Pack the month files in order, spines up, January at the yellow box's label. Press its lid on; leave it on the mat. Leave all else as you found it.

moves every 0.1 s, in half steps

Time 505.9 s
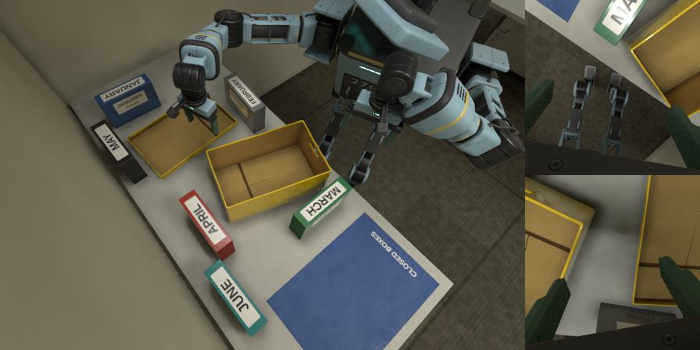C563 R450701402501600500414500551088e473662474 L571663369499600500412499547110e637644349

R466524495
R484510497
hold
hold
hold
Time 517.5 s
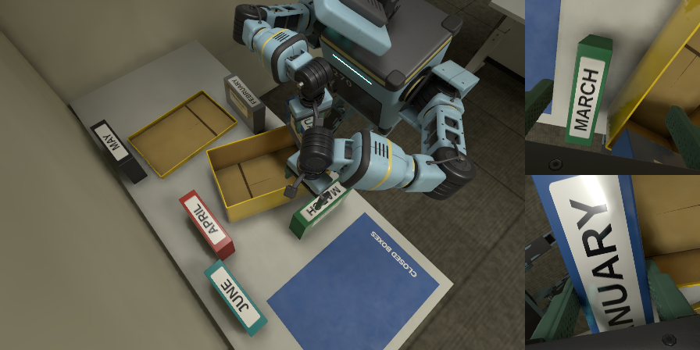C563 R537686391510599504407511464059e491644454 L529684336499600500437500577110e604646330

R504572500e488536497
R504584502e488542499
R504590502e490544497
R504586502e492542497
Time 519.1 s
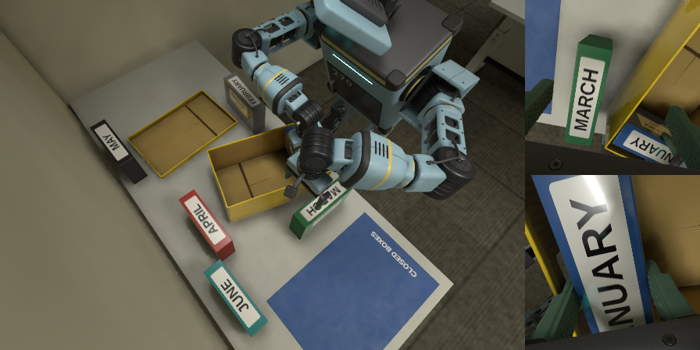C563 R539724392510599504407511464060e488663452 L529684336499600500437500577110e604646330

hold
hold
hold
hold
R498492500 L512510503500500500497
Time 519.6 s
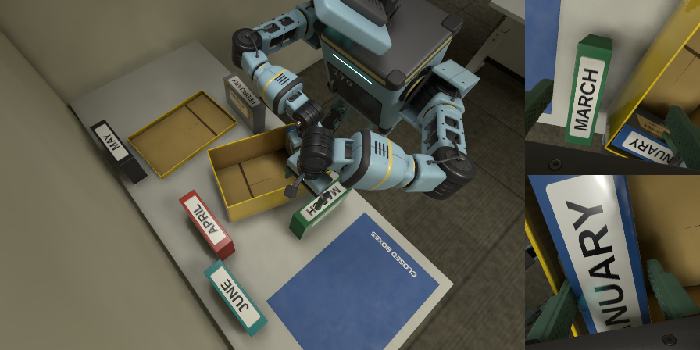C563 R540723392510599504407511464065e488663452 L529684336499600500437500577110e604646330

R498484500 L525524508500500500489
R498472498 L549542516
R496458498 L566558522500500500492
R498442500 L576566525
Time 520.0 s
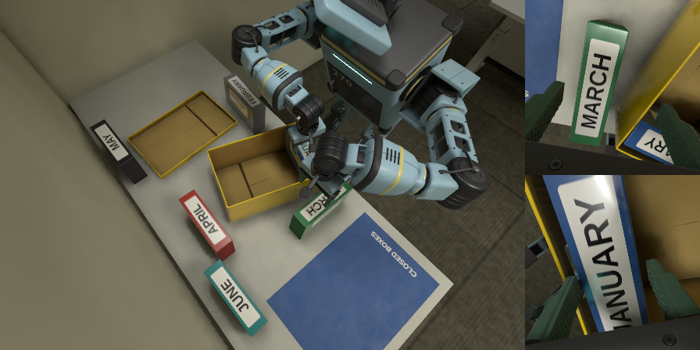C563 R539716392510599504407511464065e488660452 L541694340499600499437500577091e614651326

R502432500 L572564523502500500497
R504444502 L555548519
R504462502e504474502 L533530511
R500480500 L514514505
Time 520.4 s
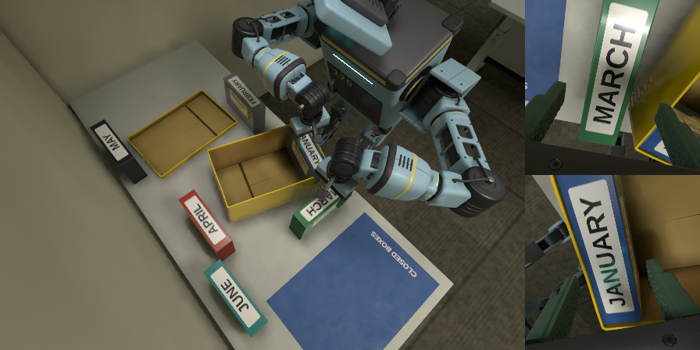C563 R540705392510599503407511464065e489653453 L551704343499600500437499577088e625656323

R500494500 L504504502
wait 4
L498500500
hold
hold
hold
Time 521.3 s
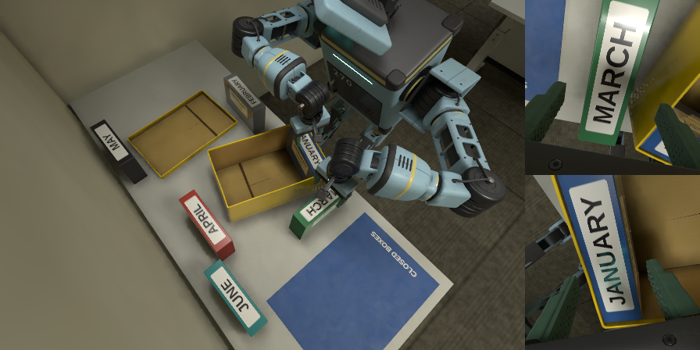C563 R540705392510599504407511464065e489653453 L551704343499600500437499577088e626657323

L500516500
L498534500500500500494
L500552498e500516498
L500562498500500500492e500518498
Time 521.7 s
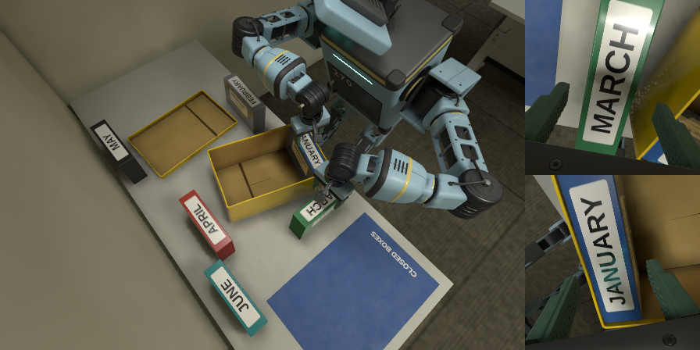C563 R540705392510599504407511464065e489653453 L551711343499600500436499577082e626659323

L500562500
L500554500500500502497
L500540500
L500526500
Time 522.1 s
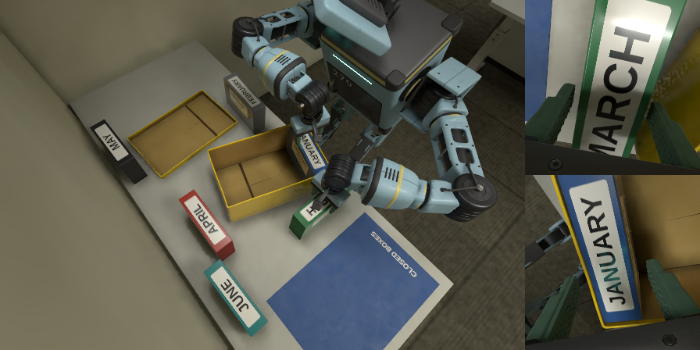C563 R540705392510599504407511464065e489653453 L551722343499600500436499577072e626664322

L500512500
hold
L500500500
L500500500500498500474
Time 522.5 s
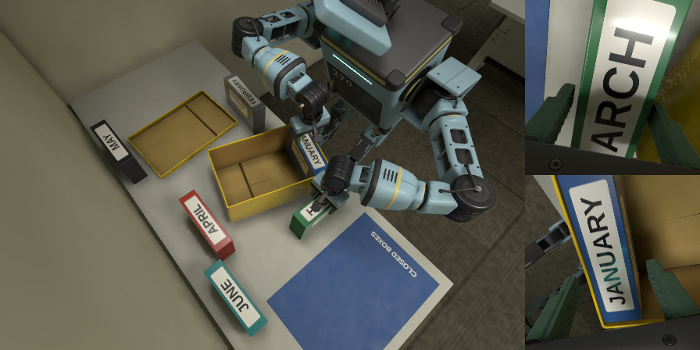C563 R540705392510599504407511464065e489653453 L551724343499600500436499577072e626665322

hold
hold
hold
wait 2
R483500509500498500500 L500488500
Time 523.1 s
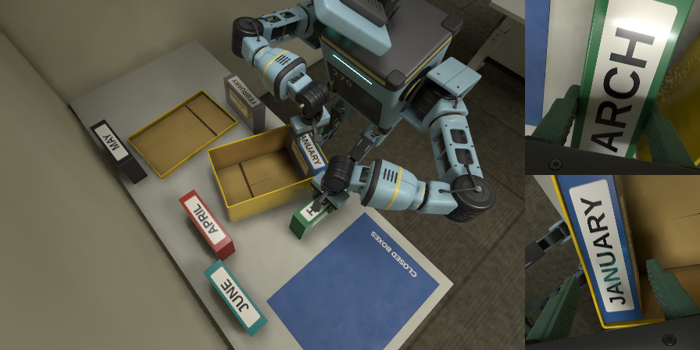C563 R540705392510599504407511464065e489653453 L551724343499600500436499577059e626665322

R464500521500496500500 L500472500
R434500540500494502500 L498444502
R411500556498492504503e451498580 L498420502
R401498569498492504500 L498406502
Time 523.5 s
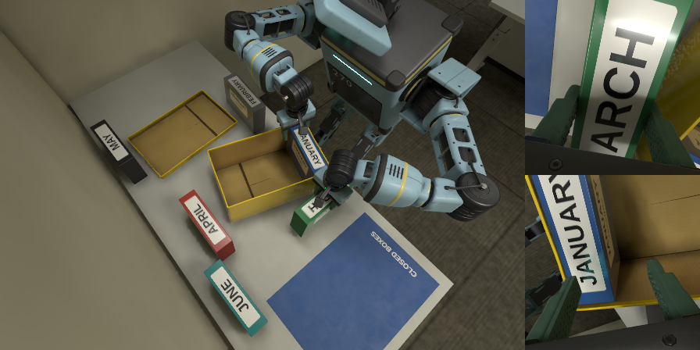C563 R526705400509600503409509460068e481654464 L551713343499600500436499577059e626661323

R403498578498492504500 L500402502
R408500582498490504500 L500402500e495456506
R412500588500490504506 L500402500e495452510
R419500595500490504500 L500406500e493458509
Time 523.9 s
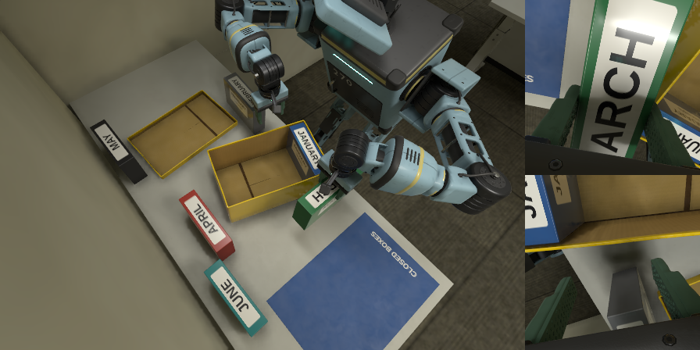C563 R506704418506600502412506453074e473655488 L551692343499600500436499577059e625651324

R429500602500490504506 L500418500e491466509
R434498607499490506500 L500438502e491476507
R440498611497492506506 L500462502e495482506
R446498610498492504500 L500482500
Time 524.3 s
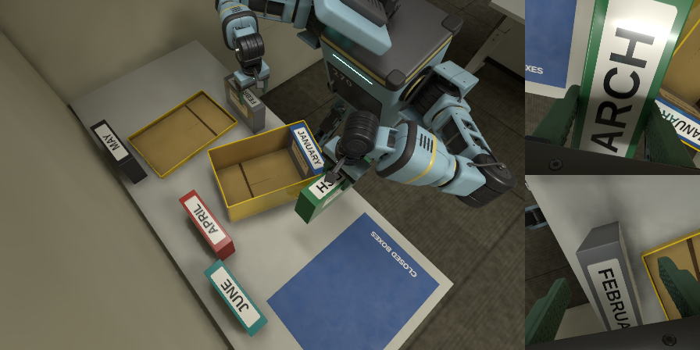C563 R491704442502600500415502447086e472658517 L551679343499600500436499577059e624646326

R453500602500492504500
R465500577500494502500
R478500548502496502500
R488500521
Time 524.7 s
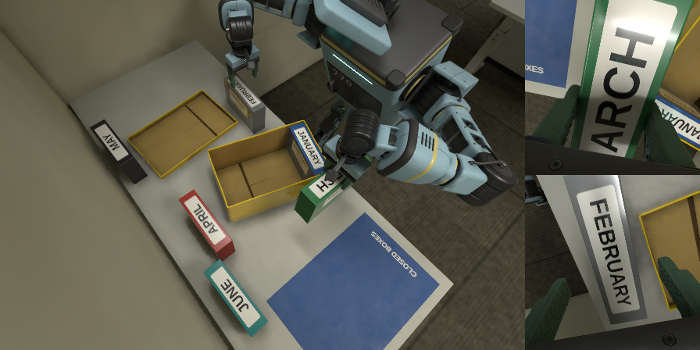C563 R483704460500600500418500443086e477661536 L551678344499600500436499577059e624645326

R495500506500500500503
R500500500
hold
hold
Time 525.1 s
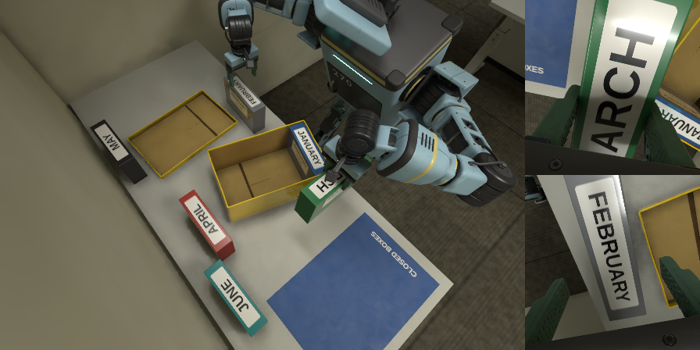C563 R483704460500600500418500443089e478662537 L551678343499600500436499577059e624645326

hold
R500516500
R500534500500500500493e501502506
R502552502e502510502
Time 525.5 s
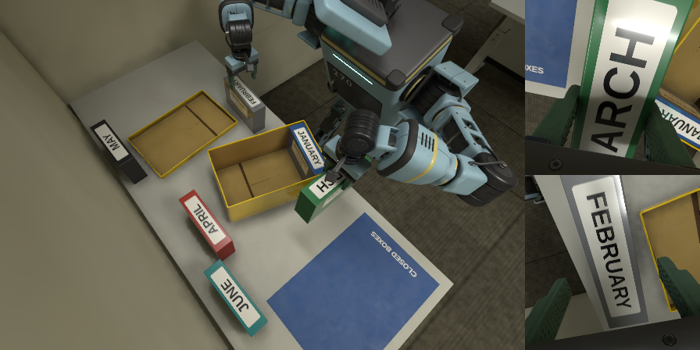C563 R483708460500600500418500443085e478662537 L551678343499600500436499577059e624645326

R502564502500500500490e501520506
R502566502
R502554500500500502497
R502542500
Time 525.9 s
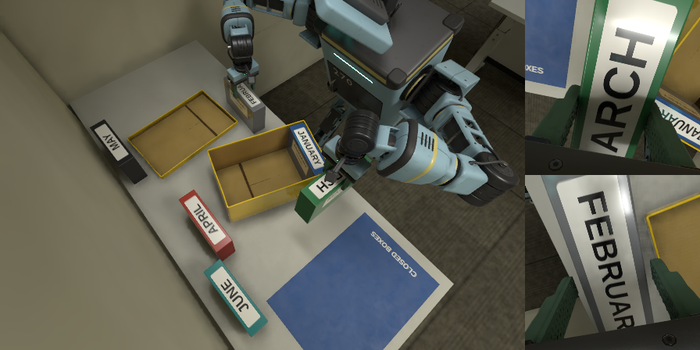C563 R483723461500600500418500443072e478666537 L551679343499600500436499577059e624645326

R500526500
R500512500
hold
R500500500
R500500500500500500473
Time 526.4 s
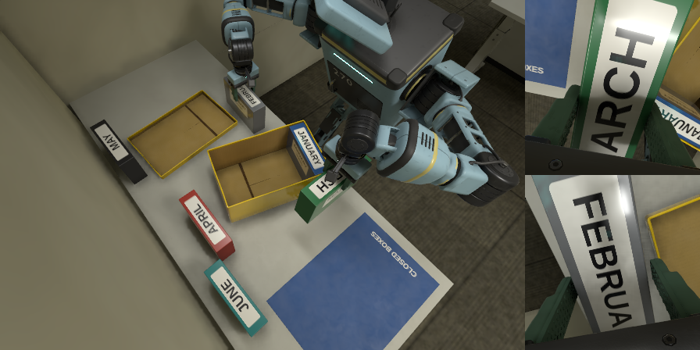C563 R483725461499600500418500443072e478668537 L551678343499600500436499577059e624645326

hold
hold
hold
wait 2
R500486502
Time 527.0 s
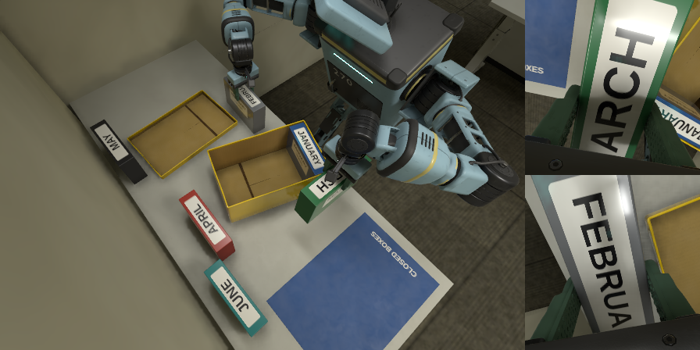C563 R483725460499600500418500443059e478668537 L551678343499600500436499577059e624645326

R500470502
R500442500
R500416500
R500402500
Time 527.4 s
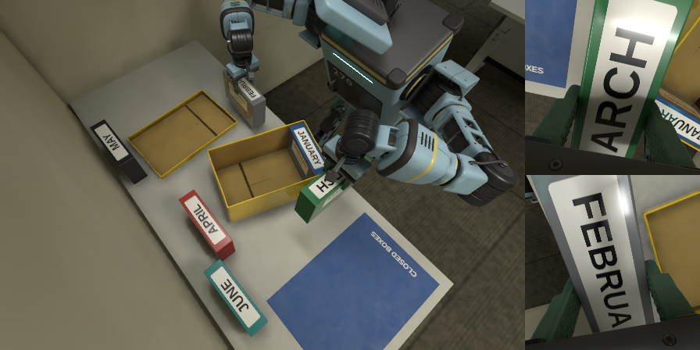C563 R483714461500600500418500443059e478664537 L551678343499600500436499577059e624644326

R500400500e499460494
R500400500
R500400498
R507408489
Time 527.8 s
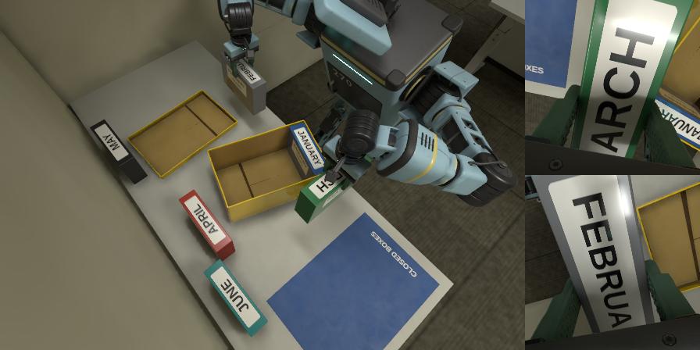C563 R483692461500600500418500443059e478656535 L551678343499600500436499577059e624645326

R516424473500504500500 L500498500
R530446453500508500500e489462443
R542466432498510500500e490458429
R554482415498512500500
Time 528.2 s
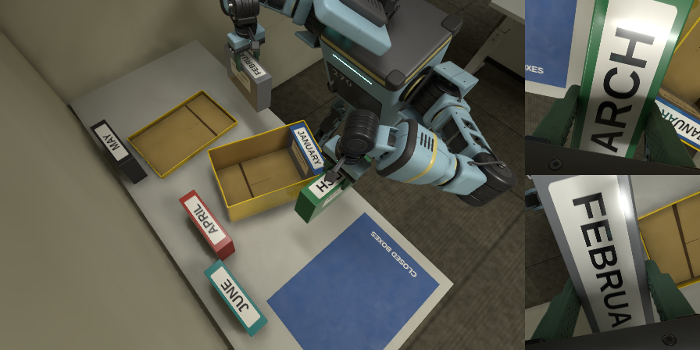C563 R489680451500600500415500447059e475648523 L551678343499600500436499577059e624645326

R561492405500514500500
R563498399500514500500
R563498399500514500500e510468390
R561498405498514500500e517472397
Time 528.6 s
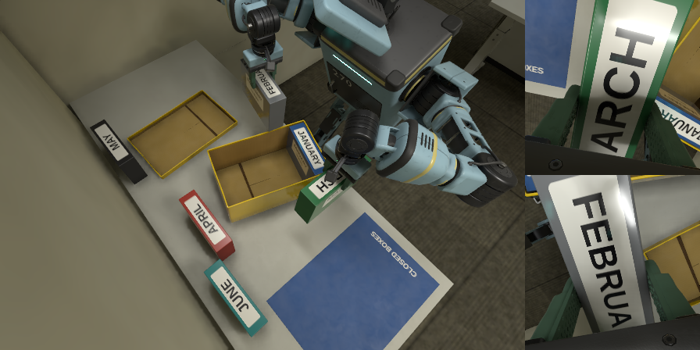C563 R503679429500600500410501457059e475641498 L551678343499600500436499577059e624645326

R556496415498512500500e522476408
R540498437498508500500
R524498462498506500500
R509498485
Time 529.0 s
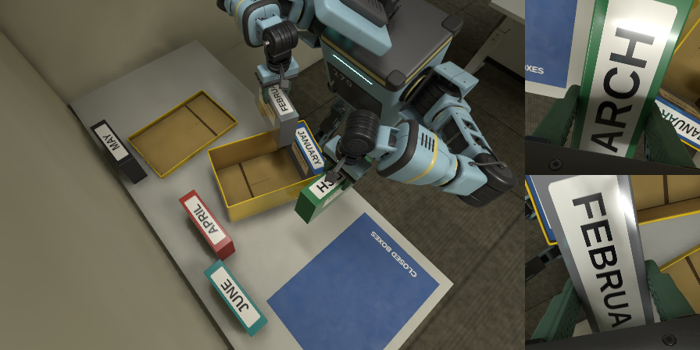C563 R512679414500600499407500464059e479638483 L551678343499600500436499577059e624645326

hold
hold
hold
R505498490
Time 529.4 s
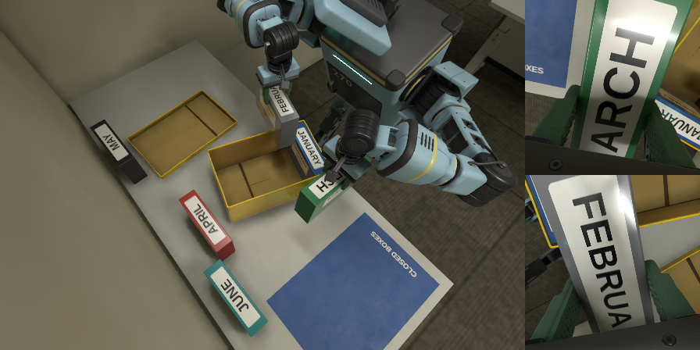C563 R512679414501600499407500464059e479638483 L551678343499600500436499577059e624645326

R510500479502500498500
R518500459502500496500
R523500444503500494500
R528502434503500492500
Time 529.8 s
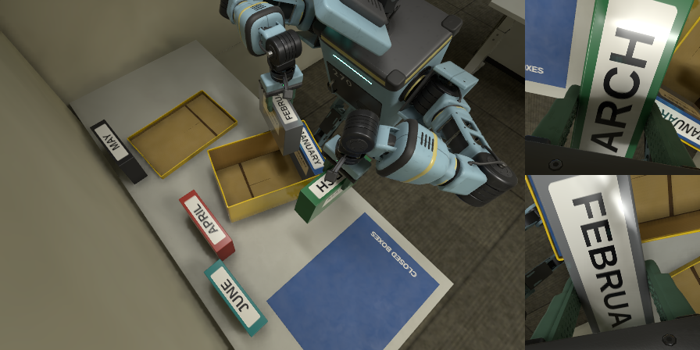C563 R515679405503600501407504464059e482638474 L551678343499600500436499577059e624645326

R530504430503500492500e532500437
R530504432503500494500
R528504438503500494500
R522516452
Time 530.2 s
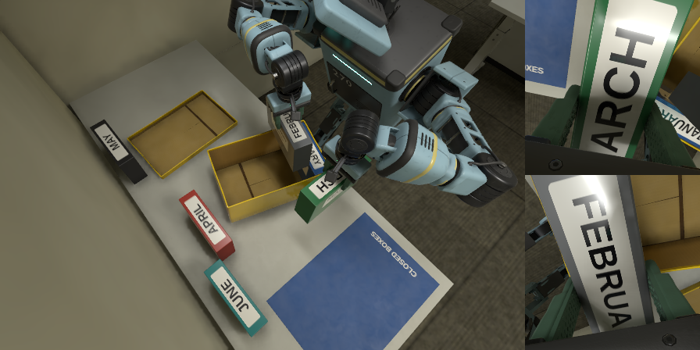C563 R522681390509600504407510464059e489640459 L551678343499600500436499577059e624645326

R515528465500502496500
R510544483
R504556496e495524493
R504572502e490530497
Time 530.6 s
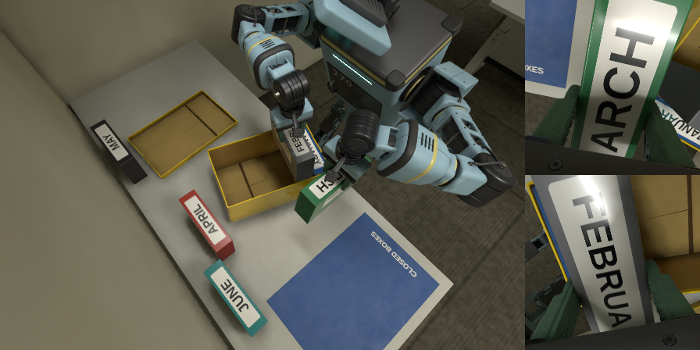C563 R524691385511599504407511465059e490645455 L551678343499600500436499577059e624645326

R504582502e488540499 Le500500500
R506588505e488546497
R504586504e490546497
R504580502e494540495
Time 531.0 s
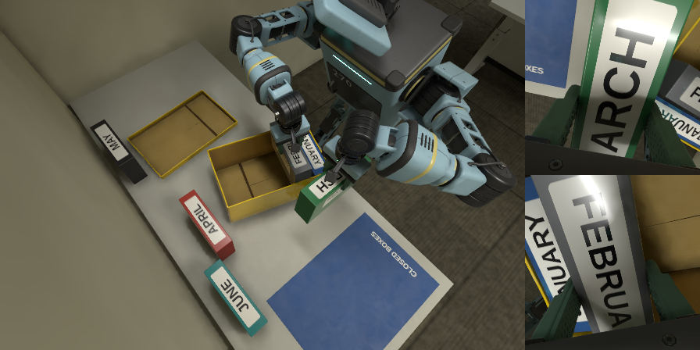C563 R525710386510599504407511465059e487655454 L551678343499600500436499577059e624646326

R506564503e499532494
R506546505e501522494
R506530505
R506518503
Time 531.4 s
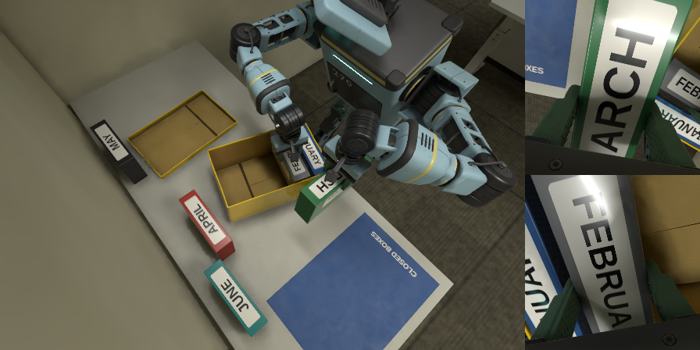C563 R526722386510599504407511465059e487660454 L551678343499600500436499577059e624645326

R504510502
hold
hold
R500502500500500498510
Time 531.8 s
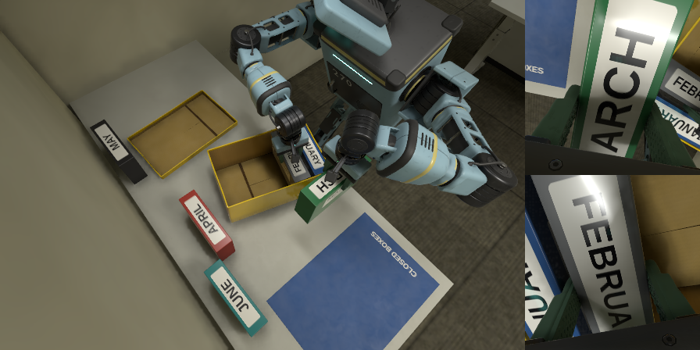C563 R526723386510599504407511465059e487661453 L551678343499600500436499577059e624645326

R500502500500500498506
R502500502
R502500502500500500500
hold
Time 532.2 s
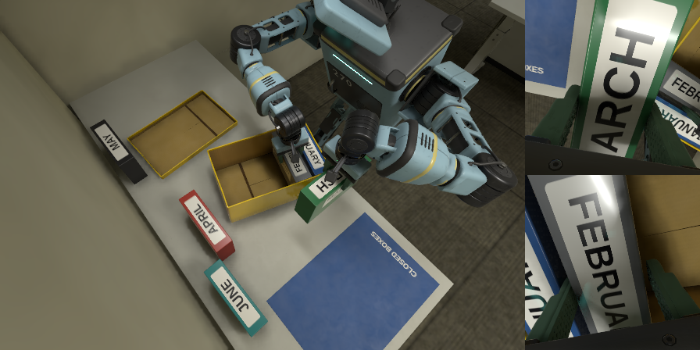C563 R526723386511599504407511465065e487661453 L551678343499600500436499577059e624645326

hold
R500494500
R498486500
R498472500
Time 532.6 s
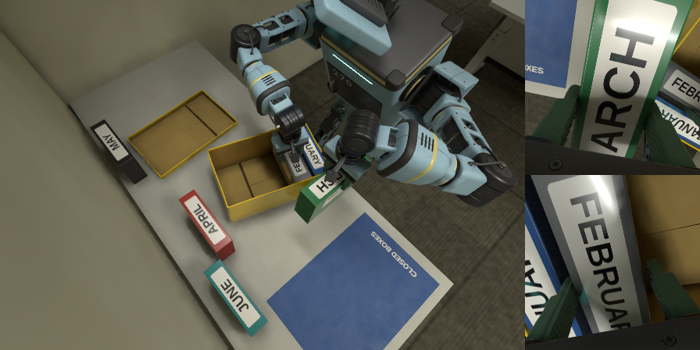C563 R526721386511599504407511465065e487660454 L551678343499600500436499577059e624645326

R496460500
R494444501 L496496504500494500500
R488436505e499464510 L489498509500486500500
R467440515500500502500e490466523 L478498516500474500500
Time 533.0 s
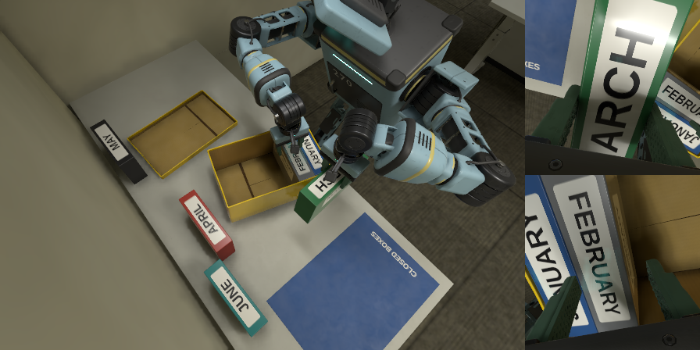C563 R524709387510599504407511465065e487655455 L550678345499600500430499572059e622645326

R443454527498500504500e478472540 L468498521500460500500
R416472539498500504500e467484559 L462496525500454500500
R396484545498500504500e464492565 L461496527498452500500
R389494548499500506500 L461498527500450500500
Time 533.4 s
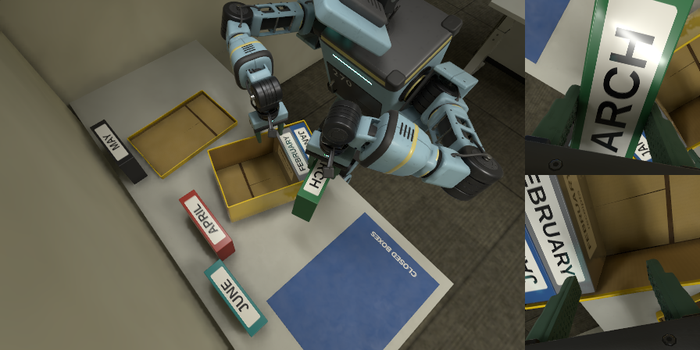C563 R504704396507600502407508465065e481651467 L542679350499600500409499542059e615642328

R387494548499500506500 L461496527500448500500
R387494546497500506500 L461496527500448500500e460480518
R387496548497500506500 L461498529500450500500e462478521
R393496547497500506500 L461498529500450502500
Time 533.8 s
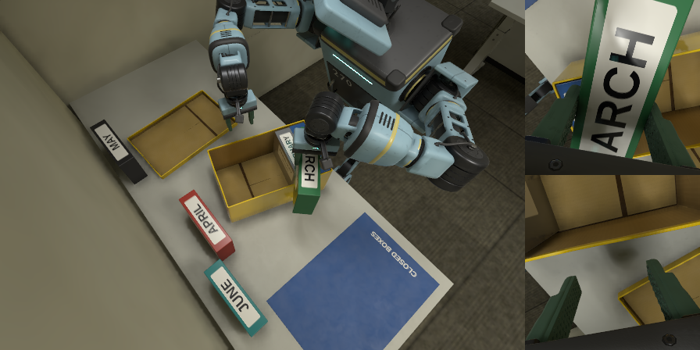C563 R480702407503600501407503464065e475652482 L533678356499600500400499504059e606639332

R402496541499500506500 L461498527500450500500
R427494530499500506500 L464496525500452500500
R456498518e496494520 L468496521500458500500
R481500508 L476496516500470502500
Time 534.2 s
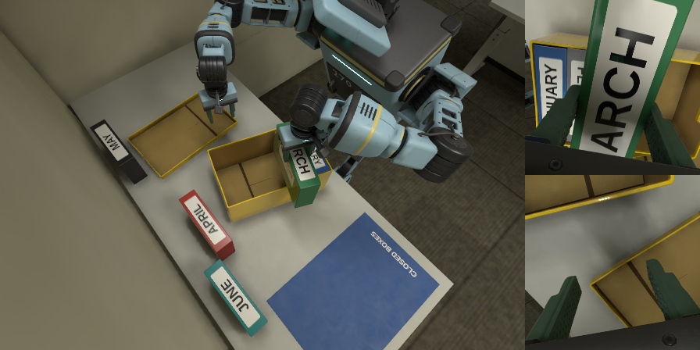C563 R466702413501600500407500464065e473652490 L525678361499600500405500470059e598637337

L487498511500480502500
L494496503
L498498500500498500500
R500500500
